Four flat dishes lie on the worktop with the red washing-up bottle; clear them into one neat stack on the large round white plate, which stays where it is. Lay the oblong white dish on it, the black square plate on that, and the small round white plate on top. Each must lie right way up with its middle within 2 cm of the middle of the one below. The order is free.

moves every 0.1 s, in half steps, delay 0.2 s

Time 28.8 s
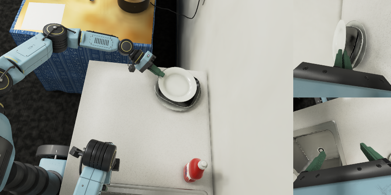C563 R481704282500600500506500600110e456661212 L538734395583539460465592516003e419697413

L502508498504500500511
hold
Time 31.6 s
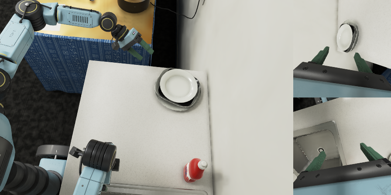C563 R481704282500600500506500600110e456661212 L516712407577555466450584522080e399676423

hold
hold
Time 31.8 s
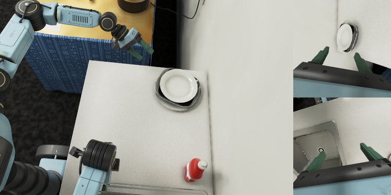C563 R481704282500600500506500600110e456661212 L516712408577555466450584522080e399676423

hold
hold
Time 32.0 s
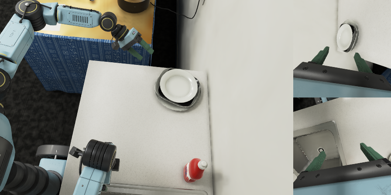C563 R481704282500600500506500600110e456661212 L516712408577555466450584522080e399676423

hold
hold
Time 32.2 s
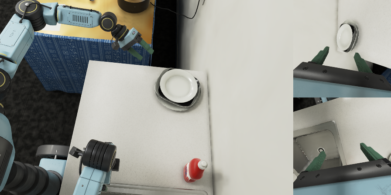C563 R481704282500600500506500600110e456661212 L516713408577555466450584522080e399676423

hold
hold
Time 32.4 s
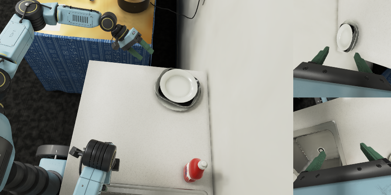C563 R481704282500600500506500600110e456661212 L516713408577555466450584522080e399676423

done
